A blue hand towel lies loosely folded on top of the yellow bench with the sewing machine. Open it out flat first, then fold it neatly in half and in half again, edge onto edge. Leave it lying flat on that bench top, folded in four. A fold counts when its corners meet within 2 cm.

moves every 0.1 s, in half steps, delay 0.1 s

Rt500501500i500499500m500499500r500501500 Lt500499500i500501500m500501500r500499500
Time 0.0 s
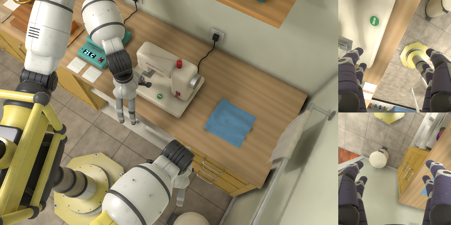C566 R503783303500600500516500599201t529383735i529616735m471616735r471384735e426663221 L448795400500600500484500401201t529617735i529383734m471383734r471617734e398679502

R497500497t500512500i500488500m500488500r500512500 L496494500502498499500t500488500i500512500m500512500r500488500
R489500494 L487484501504494500500i500512500m500512500r500488500
R479498485t500510499i500489499m500489499r500511499 L471466503508488503500t500490500i500511500m500511500r500489500
R470498480t500506499i500490499m500490499r500510499 L454446504513480505500t500494500i500511500m500511500r500489500
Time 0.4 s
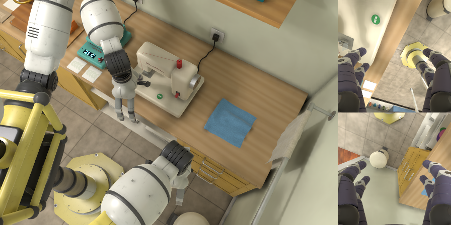C566 R501783302500600500516500599182t529396735i529604735m471604735r471397735e425662219 L445792401499600503489503401183t529605735i529396735m471396735r471604735e396676501

R462498475t500505500i500489500m500489500r500511500 L443430504517474506500t500495500i500511500m500511500r500489500
R453498470t500506500i500488500m500488500r500512500 L436422502521470509500t500494500i500511500m500511500r500489500
R446498464t500507500i500488500m500488500r500512500 L431418506523468510500t500493500i500511500m500511500r500489500
R443496461t500508500i500488500m500488500r500512500 L431418506522470511500t500492500i500511500m500511500r500489500
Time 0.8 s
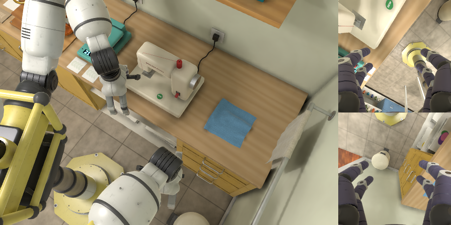C566 R491783296501600500516500599159t529404734i529589734m471589734r471411734e419656212 L432776403495599515510516402161t529596735i529410735m471410735r471590735e387660492

R444496463t500508500i500488500m500488500r500512500 L431420506522470511500t500492500i500511500m500511500r500489500
R444498464t500509500i500488500m500488500r500512500 L431418506522468512500t500492500i500511500m500511500r500489500e478450457
R452498468t500509500i500488500m500488500r500512500 L435422505522470512500t500491500i500511500m500511500r500489500e493468468
R459498474t500510500i500488500m500488500r500512500 L443428508521472513500t500491500i500512500m500512500r500488500e488466466
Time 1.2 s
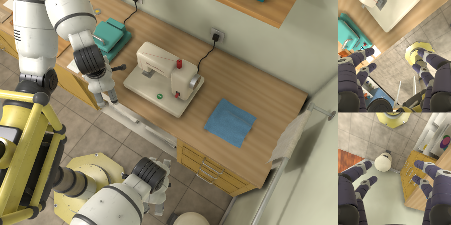C566 R480782288502600500516499599133t529415734i529574734m471574734r471426734e412650203 L417759404486595527531530410136t529585735i529424735m471424735r471576735e379650485

R468498481t500510500i500488500m500488500r500512500 L451444507516478513500t500491500i500512500m500512500r500488500
R477498486t500510500i500488500m500488500r500512500 L467460503513484510500t500491500i500512500m500512500r500488500
R488500492t500510500i500488500m500488500r500512500 L484480502507492508500t500490500i500511500m500511500r500489500
Rt500511500i500488500m500488500r500512500 Lt500490500i500505500m500505500r500495500
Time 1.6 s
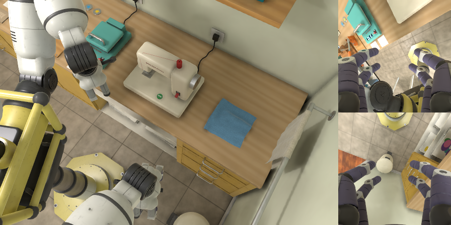C566 R475782285501600500516500599102t529430734i529558734m471558734r471442734e409648200 L409749406478592532540539417106t529571735i529439735m471439735r471560735e374645481

Rt500512500i500488500m500488500r500512500 Lt500489500i500504500m500504500r500496500
Rt500512500i500488500m500488500r500512500 Lt500489500
Rt500512500i500488500m500488500r500512500 Lt500497499i500508499m500508499r500492499
Rt500512500i500488500m500488500r500512500 Lt500499500i500501500m500501500r500499500
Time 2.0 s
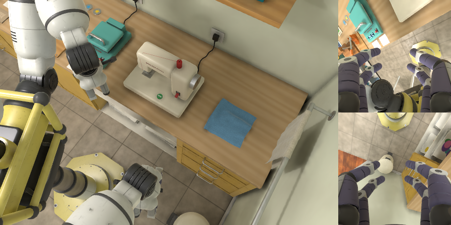C566 R475782285500600500516500599071t529446734i529543734m471543734r471457734e409648200 L409750406477592533539540417091t529562734i529444734m471445734r471555734e375645480

R500500500t500512500i500490500m500490500r500510500 Lt500495499i500506499m500506499r500494499
Rt500512500i500495500m500495500r500505500 Lt500496500i500497500m500497500r500503500
Rt500512500i500497500m500497500r500503500
Rt500502499i500496499m500496499r500504499
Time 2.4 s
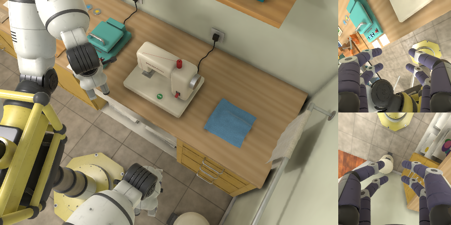C566 R475782285500600500516500599048t529461734i529535734m471535734r471465734e409649200 L409750406477592533539540417089t529558734i529443734m471443734r471557734e375645480

Rt500508498i500484496m500484496r500516496
Rt500502499i500497499m500497499r500503499
Rt500511498i500490497m500490497r500510497 L499500498
Rt500498501i500507502m500507502r500493502 L500502494498500501500
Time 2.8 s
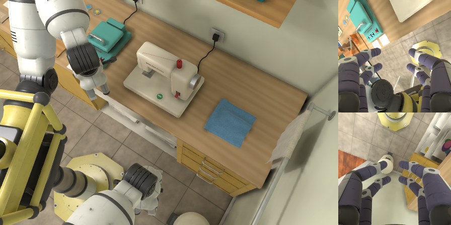C566 R475782285500600500516500599035t529466733i529527732m471527732r471473732e409649200 L409750406477592533539540417090t529558734i529442734m471442734r471558734e375645480

Rt500499501i500508502m500508502r500492502 L498506484493502503500
Rt500497502 L498510473488506507500
L495512461480510510500e520512507
L493514447475512512500e522514511
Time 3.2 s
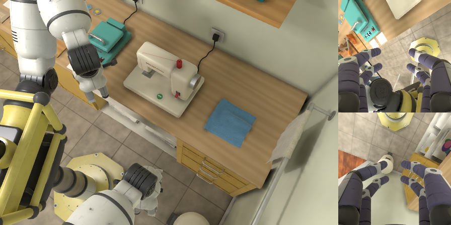C566 R475782285500600500516500599044t529465734i529534734m471534734r471466734e409648200 L408751400474593527534535412090t529558734i529442734m471442734r471558734e379646480

L492514432467514514500e528522517
L490512422461514516500e535530522
L490508413455514516500e537536528
L490500401448514517500e539542532
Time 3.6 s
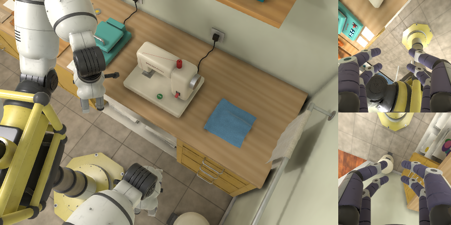C566 R475782285500600500516500599044t529465734i529535734m471535734r471465734e409648200 L405754380465593503518510402090t529558734i529442734m471442734r471558734e386649482

L490492392442514517500e542548535
L495480388439512514500e542556539
L502468383434510514500e543562543
L508456382431506511500e542568544
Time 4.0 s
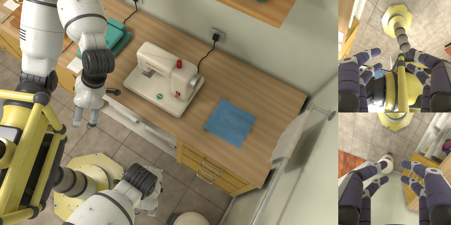C566 R475782285500600500516500599044t529465734i529535734m471535734r471465734e409648200 L404750358455586476509477403090t529558734i529442734m471442734r471558734e396657485

L518444387430502509500e539572547
L532432392429498507500e537576549
L545422398429492505500e535580548
L560418409430488503500e530580548
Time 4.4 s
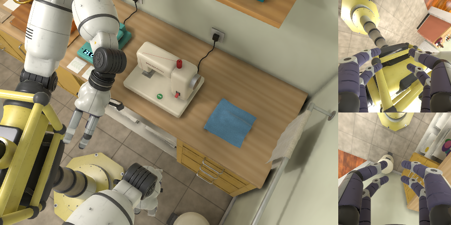C566 R475782285500600500516500599044t529465734i529535734m471535734r471465734e409648200 L409736333451564441509436423090t529558734i529442734m471442734r471558734e405668490

L572414423433482499500e527582545
L588414436436476498500e523584545
L597420452442472496500e517580541
L605428466448470495500e514578540
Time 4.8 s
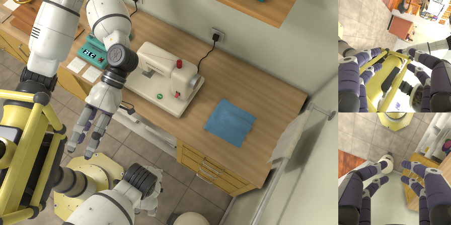C566 R475782285500600500516500599044t529465734i529535734m471535734r471465734e409649200 L426717317461535415514411457090t529558734i529442734m471442734r471558734e411681496

L615432479453466496500e513576536
L620444492459464495500e507572534
L618456504465464495500e504566531
L611468513472466496500e502560527
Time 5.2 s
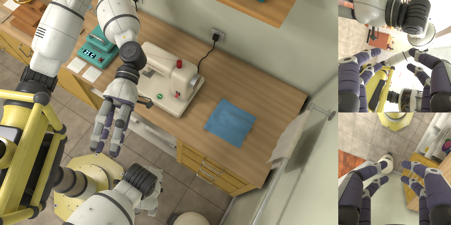C566 R475782285500600500516500599044t529465734i529535734m471535734r471465734e409649200 L451704314482511402516402486090t529558734i529442734m471442734r471558734e414693501

L604476518477466496500e499556524
L598486523483468496500e498550520
L585494524487472499500e497544519
L574496524490476497500
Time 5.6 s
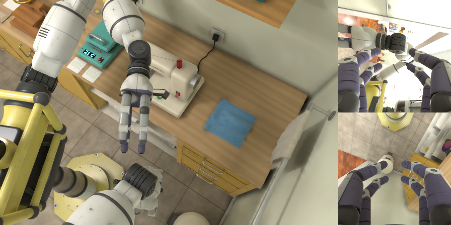C566 R475782285500600500516500599044t529465734i529535734m471535734r471465734e409649200 L472700317502499400514401502090t529558734i529442734m471442734r471558734e414702505

L560500521493480499500
L546502518496484500500
L531502513496488500500
L516502508498492501500
